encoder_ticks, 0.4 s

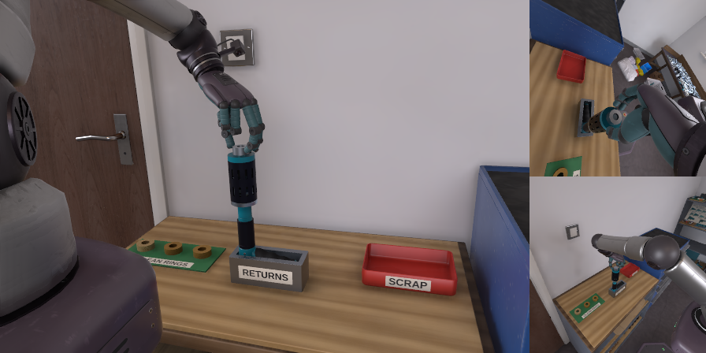R joints -33 56 -42 65 1 85 118, 599 10 294, 1 -1 -100, -45 -89 0, 43, tips 15 18 125, 24 76 126, 6 75 126, -10 40 66, -21 40 59. Torso joints 787. Base. Camera -117 -279 466, 90 31 -30, 31 -95 -5
1672,2688,1567,2791,2065,3019,3386,43,15,18,125,24,76,126,6,75,126,-10,40,66,-21,40,59,787,0,0,2048

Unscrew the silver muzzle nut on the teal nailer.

1802,2786,1568,2584,2267,3300,3730,33,15,23,125,24,71,125,6,70,126,-10,40,66,-21,40,59,787,0,0,2048
